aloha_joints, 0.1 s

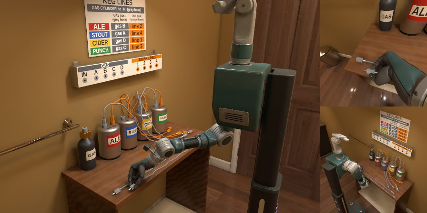R joints 14 11 -58 95 -1 -54 87, 431 165 20, -3 61 -79, 98 -15 -15, 4, tips 13 34 124, 16 60 124, 6 44 66, -10 41 58, -21 40 53. Torso joints 786. Base. Camera -151 961 727, 46 -83 -32, -87 -49 1
[0.245, 0.200, -1.004, 1.666, -0.023, -0.934, 1.527, 0.04, 0.013, 0.034, 0.124, 0.016, 0.060, 0.124, 0.006, 0.044, 0.066, -0.010, 0.041, 0.058, -0.021, 0.040, 0.053, 0.786, 0.000, 0.000, 0.000]

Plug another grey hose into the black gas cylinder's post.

[0.288, 0.206, -1.022, 1.734, -0.009, -1.040, 1.513, 0.00, 0.020, 0.066, 0.108, 0.021, 0.030, 0.109, 0.006, 0.044, 0.064, -0.010, 0.041, 0.057, -0.021, 0.041, 0.051, 0.785, 0.000, 0.000, 0.000]
